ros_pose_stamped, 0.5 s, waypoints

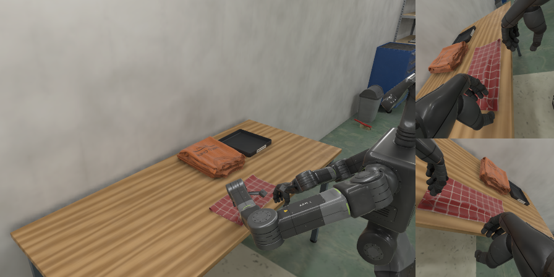R 392 14 86, 6 -1 -100, 92 -39 6, 38, tips 15 20 124, 21 73 125, 4 73 125, -13 74 122, -28 76 109. L 483 173 83, -5 -7 -100, -53 85 -3, 38, tips 15 -21 124, 21 -73 125, 4 -74 125, -13 -74 122, -28 -76 109. Base. Camera -156 1150 992, 60 -68 -43, -75 -67 2
right_pose: {position: {x: 0.3919, y: 0.0135, z: 0.0864}, orientation: {x: 0.834, y: 0.550, z: 0.021, w: 0.020}}
right_gripper: {position: 0.0377}
right_thumb: {thumb_x: 0.0152, thumb_y: 0.0204, thumb_z: 0.1243}
right_index: {index_x: 0.0211, index_y: 0.0730, index_z: 0.1252}
right_middle: {middle_x: 0.0041, middle_y: 0.0732, middle_z: 0.1253}
right_ring: {ring_x: -0.0127, ring_y: 0.0737, ring_z: 0.1219}
right_little: {little_x: -0.0278, little_y: 0.0756, little_z: 0.1093}
left_pose: {position: {x: 0.4826, y: 0.1727, z: 0.0829}, orientation: {x: 0.272, y: -0.961, z: 0.028, w: 0.036}}
left_gripper: {position: 0.0380}
left_thumb: {thumb_x: 0.0152, thumb_y: -0.0205, thumb_z: 0.1240}
left_index: {index_x: 0.0212, index_y: -0.0734, index_z: 0.1254}
left_middle: {middle_x: 0.0042, middle_y: -0.0737, middle_z: 0.1254}
left_ring: {ring_x: -0.0126, ring_y: -0.0741, ring_z: 0.1215}
left_little: {little_x: -0.0276, little_y: -0.0757, little_z: 0.1089}
base: {forward: 0.0000, left: 0.0000, turn_left: 0.000}

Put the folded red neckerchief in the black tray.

right_pose: {position: {x: 0.3732, y: 0.0657, z: 0.0836}, orientation: {x: 0.856, y: 0.518, z: 0.001, w: -0.002}}
right_gripper: {position: 0.0379}
right_thumb: {thumb_x: 0.0153, thumb_y: 0.0202, thumb_z: 0.1243}
right_index: {index_x: 0.0210, index_y: 0.0731, index_z: 0.1252}
right_middle: {middle_x: 0.0041, middle_y: 0.0733, middle_z: 0.1253}
right_ring: {ring_x: -0.0127, ring_y: 0.0738, ring_z: 0.1218}
right_little: {little_x: -0.0277, little_y: 0.0758, little_z: 0.1093}
left_pose: {position: {x: 0.4688, y: 0.1672, z: 0.0817}, orientation: {x: 0.179, y: -0.982, z: 0.034, w: 0.041}}
left_gripper: {position: 0.0382}
left_thumb: {thumb_x: 0.0152, thumb_y: -0.0205, thumb_z: 0.1242}
left_index: {index_x: 0.0212, index_y: -0.0725, index_z: 0.1250}
left_middle: {middle_x: 0.0042, middle_y: -0.0737, middle_z: 0.1255}
left_ring: {ring_x: -0.0127, ring_y: -0.0740, ring_z: 0.1215}
left_little: {little_x: -0.0276, little_y: -0.0755, little_z: 0.1089}
base: {forward: -0.0002, left: 0.0000, turn_left: 0.000}
